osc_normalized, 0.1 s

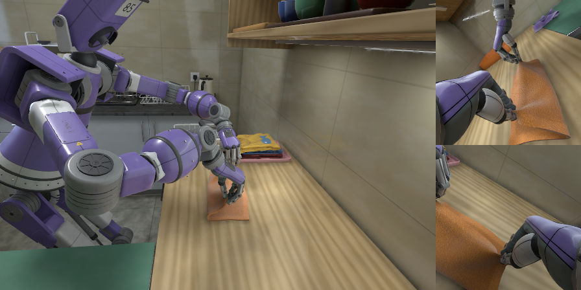R 532 -161 81, -7 9 -99, 100 3 -7, 0, tips 18 40 125, 22 52 126, 8 53 126, -13 47 121. L 555 42 84, 12 -16 -98, -27 95 -18, 0, tips 15 -38 126, 22 -54 127, 7 -51 126, -13 -47 122. Base. Camera 451 -825 528, 6 92 -38, 100 -5 4

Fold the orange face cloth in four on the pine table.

[0.033, -0.005, -0.039, -0.007, 0.003, -0.019, 1.00, 0.000, 0.000, 0.000, 0.000, 0.000, 0.000, 0.000, 0.000, 0.000, 0.000, 0.000, 0.000, 0.039, -0.005, -0.042, 0.004, 0.036, -0.032, 1.00, 0.000, 0.000, 0.000, 0.000, 0.000, 0.000, 0.000, 0.000, 0.000, 0.000, 0.000, 0.000, 0.000, 0.000, 0.000]
